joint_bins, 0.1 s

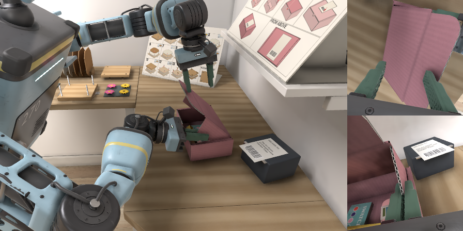R joints 92 25 -91 112 -15 -77 92, 593 -31 86, 97 16 -21, 15 -99 -4, 2. L joints 127 16 -81 81 85 -100 -15, 581 63 212, 19 4 -98, -96 -19 -20, 60. Torso joints 383. Base. Camera 489 -612 517, 2 85 -53, 100 -1 2

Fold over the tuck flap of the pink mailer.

128 128 128 128 128 128 128 0 124 128 128 129 129 129 128 139 128 128 128 128
